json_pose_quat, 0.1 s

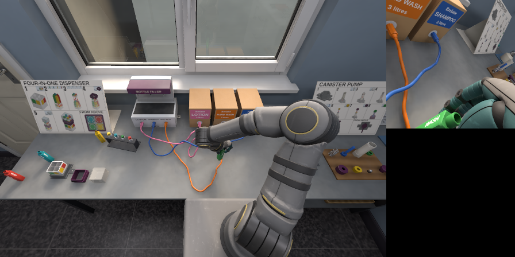R 396 25 112, 0 0 -100, 38 -93 1, 17, tips 12 24 104, 20 53 106, 5 54 105. Base. Head 0 52. Camera 15 159 773, 62 0 -79, 0 -100 0
{"arm": {"position": [0.396, 0.025, 0.112], "rotation": [0.002, 0.981, 0.192, 0.002], "gripper": 0.017, "thumb": [0.012, 0.024, 0.104], "index": [0.020, 0.053, 0.106], "middle": [0.005, 0.054, 0.105]}, "base": [0.000, 0.000, 0.000], "head": [0.001, 0.908]}

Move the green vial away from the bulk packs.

{"arm": {"position": [0.393, 0.053, 0.085], "rotation": [0.003, 0.981, 0.196, 0.002], "gripper": 0.003, "thumb": [0.014, 0.036, 0.101], "index": [0.019, 0.045, 0.104], "middle": [0.005, 0.050, 0.103]}}
